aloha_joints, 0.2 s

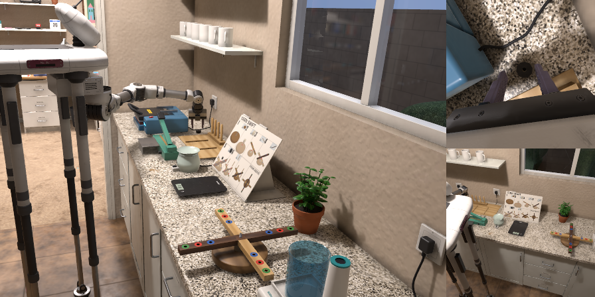R joints -42 95 101 63 103 78 -83, 924 202 929, 21 32 -92, 86 -50 2, 52. Torso joints 670. Base. Camera -336 -1897 1626, 54 78 -33, 83 -56 4
[-0.741, 1.662, 1.766, 1.102, 1.795, 1.358, -1.455, 0.48, 0.670, 0.000, 0.000, 0.000]

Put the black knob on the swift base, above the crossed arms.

[-0.705, 1.638, 1.801, 1.058, 1.837, 1.338, -1.474, 0.48, 0.670, 0.000, 0.000, 0.000]
